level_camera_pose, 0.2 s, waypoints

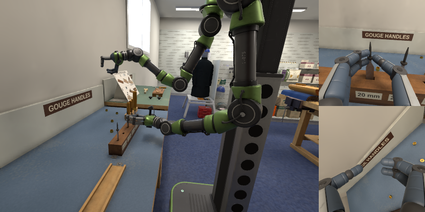R -359 56 1012, -78 62 2, 47 57 67, 37, tips 0 -27 129, 12 26 130, -12 26 130. L -155 292 770, -99 -9 4, 4 4 100, 5, tips 0 9 145, 12 -13 146, -12 -12 146. Base. Camera 1185, 1 28 96, 100 -4 0
R410514503422562502547557567037t500500500i500500500m500500500 L461573443401491504504504600005t500500500i500500500m500500500 B500500500

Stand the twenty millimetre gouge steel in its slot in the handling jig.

R410514503422562502547557567036t500501500i500499500 L461574443401491504504504600000t500489495i500511495m500510496
